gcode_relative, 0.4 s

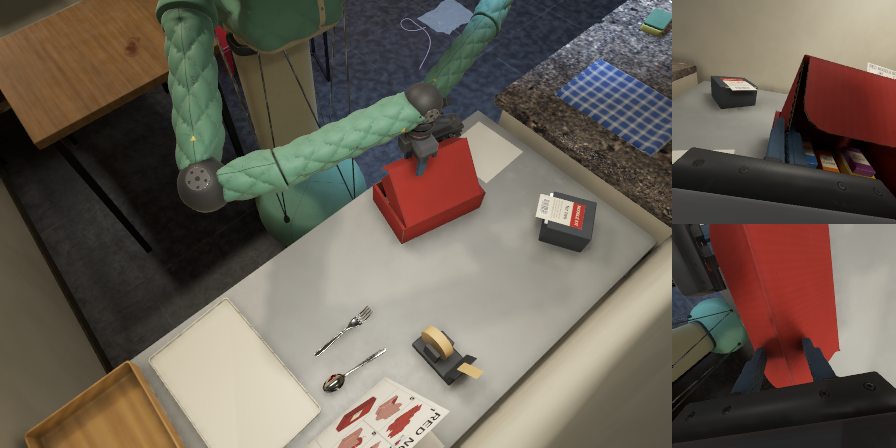R 656 21 182, 0 0 -100, 99 -15 0, 51. L 672 174 109, 99 -12 -7, -12 -99 1, 2. Base. Camera 1205 -505 1151, -45 23 -86, 54 84 -5

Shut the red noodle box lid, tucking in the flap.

T1 G91 G1 X0.7 Y0.2 Z-0.4 A0.0 B0.1 C0.0 S32.0
T2 G91 G1 X-0.3 Y-0.1 Z0.2 A0.0 B0.0 C0.0 S0.0
